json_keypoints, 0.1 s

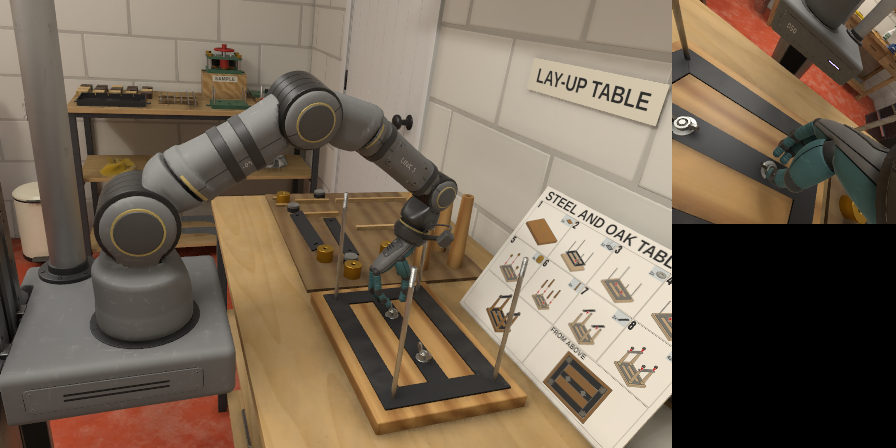R 491 61 72, 25 -14 -96, -94 21 -28, 16, tips 13 25 105, 20 53 105, 5 54 106. Base. Camera 90 -668 571, 32 86 -40, 95 -31 9
{"arm": {"points": [460.5, 77.7, 186.6, 507.6, 57.0, 76.7, 473.9, 64.4, 66.7], "thumb": [12.8, 25.1, 104.6], "index": [19.6, 53.4, 105.4], "middle": [5.3, 53.8, 105.7]}, "base": [0.0, 0.0, 0.000]}

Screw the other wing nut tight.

{"arm": {"points": [459.2, 72.2, 172.1, 509.3, 60.2, 62.2, 473.9, 61.3, 52.1], "thumb": [13.0, 24.3, 104.8], "index": [19.8, 52.8, 105.0], "middle": [5.3, 54.1, 105.8]}, "base": [0.1, 0.0, 0.000]}
